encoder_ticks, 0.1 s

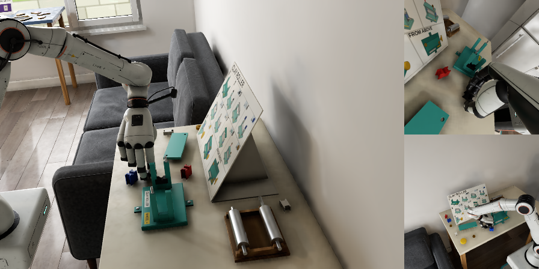R joints -35 24 102 -58 98 112, 508 171 21, 0 -1 -100, -10 -99 1, 31, tips 20 41 177, 34 93 178, 9 93 178, -14 57 93, -30 56 84. Torso joints 394. Base. Camera 596 -1030 730, 6 89 -45, 99 -11 -8
1651,2325,3203,1390,3166,3319,31,20,41,177,34,93,178,9,93,178,-14,57,93,-30,56,84,394,0,0,2048

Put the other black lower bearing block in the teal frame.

1649,2331,3201,1385,3172,3318,18,21,49,177,34,84,178,9,84,178,-14,57,93,-30,56,84,394,0,0,2048
